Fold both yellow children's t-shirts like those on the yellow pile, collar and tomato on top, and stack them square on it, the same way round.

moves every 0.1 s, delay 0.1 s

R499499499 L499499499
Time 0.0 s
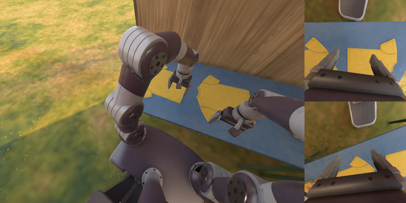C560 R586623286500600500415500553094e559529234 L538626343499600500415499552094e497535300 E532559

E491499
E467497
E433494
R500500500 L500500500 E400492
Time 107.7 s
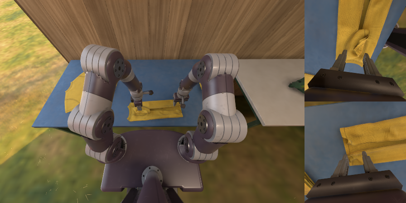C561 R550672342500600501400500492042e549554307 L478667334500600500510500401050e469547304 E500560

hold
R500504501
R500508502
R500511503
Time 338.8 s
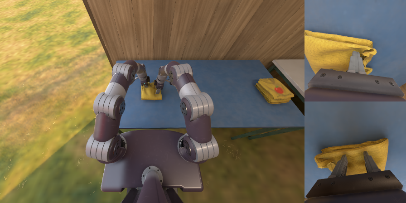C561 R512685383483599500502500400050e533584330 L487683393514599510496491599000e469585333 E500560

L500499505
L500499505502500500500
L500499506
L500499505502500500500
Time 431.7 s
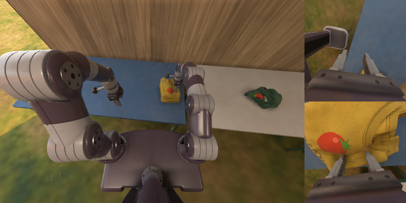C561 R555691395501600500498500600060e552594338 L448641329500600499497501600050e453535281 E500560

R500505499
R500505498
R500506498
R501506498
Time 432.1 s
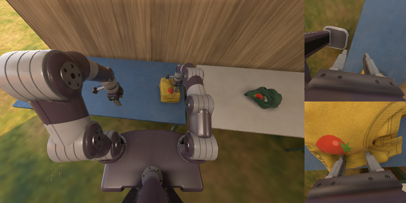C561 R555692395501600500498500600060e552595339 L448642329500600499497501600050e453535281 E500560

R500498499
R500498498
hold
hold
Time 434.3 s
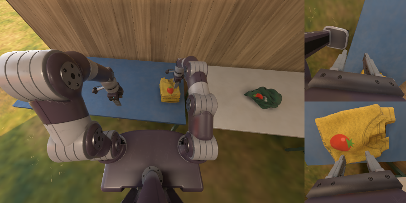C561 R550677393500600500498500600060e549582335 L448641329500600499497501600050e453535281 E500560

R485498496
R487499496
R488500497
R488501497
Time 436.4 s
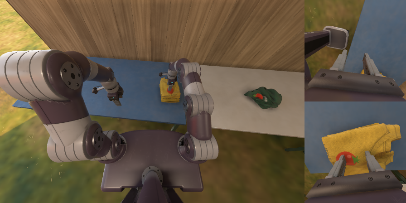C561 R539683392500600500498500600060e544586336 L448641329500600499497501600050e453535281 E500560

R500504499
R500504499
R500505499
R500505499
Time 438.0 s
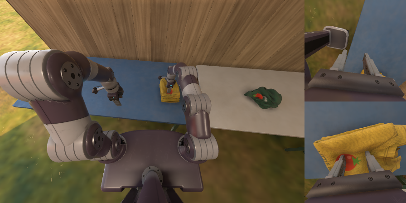C561 R539691392500600500498500600060e543592337 L448642329500600499497501600050e453535281 E500560

hold
R500501499
hold
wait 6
R500494498
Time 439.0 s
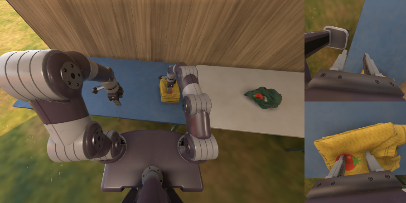C561 R539691392500600500498500600060e543591337 L448642329500600499497501600050e453535281 E500560

R500488498
R500483499
R500481499
R500479499
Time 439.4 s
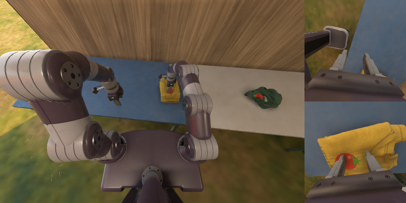C561 R539686392500600500498500600060e543586336 L448642329500600499497501600050e453535281 E500560

R500477499
R501477499
R501477499501500499503
R503476496
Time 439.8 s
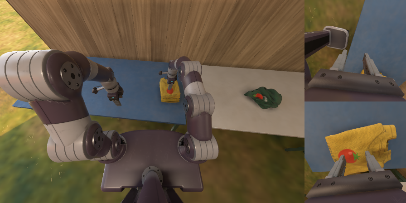C561 R539675392500600501498499600063e543580333 L448641329500600499497501600050e453535281 E500560

R505475492502500500503
R509475488
R511476485502500500500
R512477482502500500500
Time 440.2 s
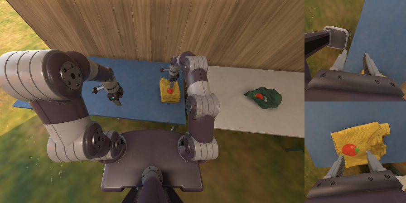C561 R542666388500600503498497600066e545568328 L448642329500600499497501600050e453535281 E500560

R513478481502500500505
R513479481502500500500
R513481480
R512483480
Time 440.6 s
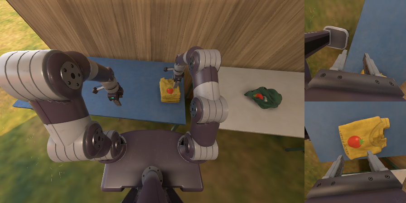C561 R548656379500600507498493600071e548558319 L448641329500600499497501600050e453535281 E500560

R512484480500500500503
R511486479
R511487479
R511487479499500499500
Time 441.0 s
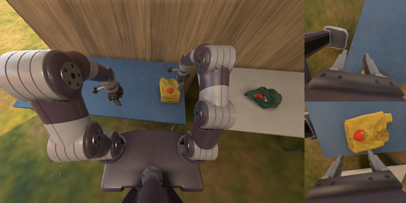C561 R552651372500600508498492600074e551550312 L448641329500600499497501600050e453535281 E500560

R510488479499500499504
R510490479
R510491480
R509492481
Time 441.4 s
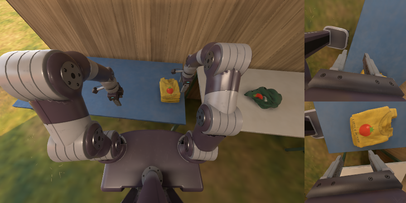C561 R557646363501600507498493600078e553545304 L448641329500600499497501600050e453535281 E500560

R508494482
R507495484
R506496486499500500503
R504497491
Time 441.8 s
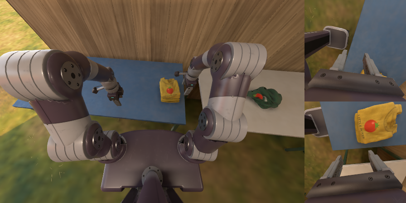C561 R560644356501600507498493600078e554542299 L448641330500600499497501600050e453535281 E500560

R501499496
hold
hold
hold
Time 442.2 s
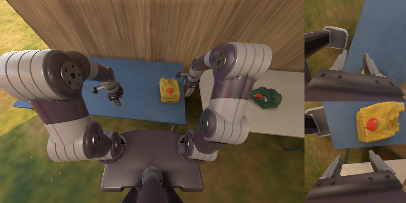C561 R561644355501600506498494600081e554542299 L448642330500600499497501600050e453535281 E500560

hold
hold
hold
R500499498
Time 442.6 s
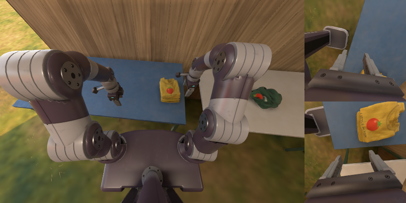C561 R561644355501600506498494600081e554542299 L448641330500600499497501600050e453535281 E500560

hold
hold
hold
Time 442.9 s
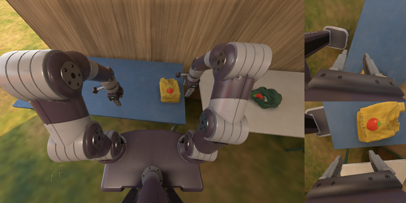C561 R561644355501600506498494600081e554542299 L448641330500600499497501600050e453535281 E500560

hold
hold
hold
hold
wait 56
done
